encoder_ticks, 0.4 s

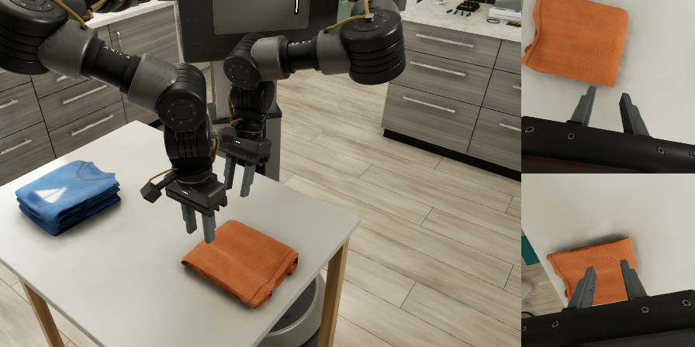R joints 93 27 -118 113 -63 -9 43, 458 -195 111, 3 2 -100, -76 -65 -4, 37. L joints 81 -16 -109 112 -75 -34 167, 331 -102 107, 25 -23 -94, -76 -65 -4, 37. Torso joints 853. Base. Camera 1109 -223 702, -80 18 -58, 22 98 0
3105,2351,701,3329,1336,1942,2538,37,2971,1868,808,3320,1191,1665,3943,37,853,0,0,2048

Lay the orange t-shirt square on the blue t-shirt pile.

3027,2414,676,3363,1401,1820,2485,34,2928,1819,762,3157,1235,1686,3831,34,853,0,0,2048
